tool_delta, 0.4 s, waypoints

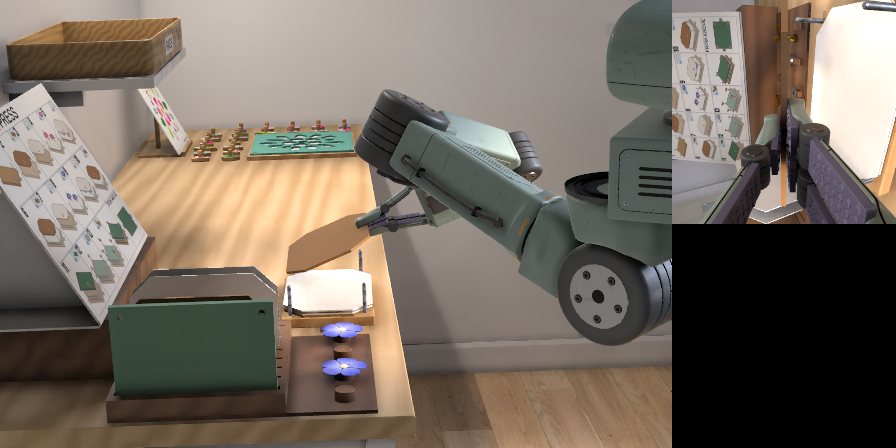R 33 463 1671, -93 38 -1, 38 93 0, 3. Base. Camera 587, -1 27 96, 100 3 0

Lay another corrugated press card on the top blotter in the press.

R501523507507499499497 B500500500
